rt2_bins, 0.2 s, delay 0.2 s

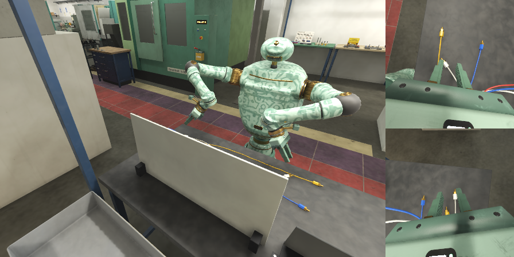R 483 -345 127, 24 -59 -77, -93 -37 -1, 32. L 467 250 118, 5 58 -81, 100 -8 0, 30. Base. Camera 1284 312 701, -68 -52 -52, -60 80 -1

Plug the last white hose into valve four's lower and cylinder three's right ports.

0 128 126 112 127 128 119 181 127 131 123 134 128 156 179 128 128 128
